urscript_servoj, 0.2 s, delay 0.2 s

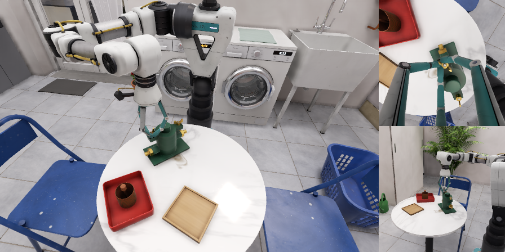R joints 91 40 -80 110 -94 97 70, 475 -86 129, 1 0 -100, -100 1 -1, 5, tips 0 -7 197, 12 -5 197, -7 0 196. Torso joints 249. Camera 911 157 594, -73 -18 -65, -27 96 4
servoj([1.5839, 0.7002, -1.4047, 1.9144, -1.6413, 1.6863, 1.2132])
rq_move(248)
set_thumb([0.000, -0.007, 0.197])
set_index([0.012, -0.005, 0.197])
set_middle([-0.007, 0.000, 0.196])
set_torso([0.249])

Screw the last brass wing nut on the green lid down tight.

servoj([1.5827, 0.6965, -1.4036, 1.9076, -1.6428, 1.6847, 1.2162])
rq_move(255)
set_thumb([0.000, -0.008, 0.197])
set_index([0.003, 0.001, 0.196])
set_middle([-0.005, 0.003, 0.196])
